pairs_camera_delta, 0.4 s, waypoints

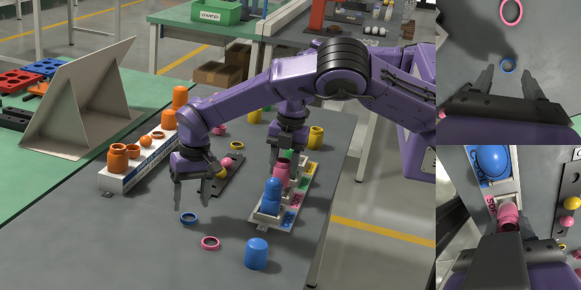R 164 63 1309, -9 90 42, -94 -22 28, 41. L -64 131 1195, -9 90 42, -92 8 -37, 60. Base. Camera 682, 9 -90 -42

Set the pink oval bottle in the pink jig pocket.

R: position x=-2 y=+25 z=+13 grip=-6 | L: position x=-1 y=+15 z=+8 rotation rx=+0.3 ry=-0.4 rz=-0.3 | base forward=+0 left=+0 turn_left=+0.0
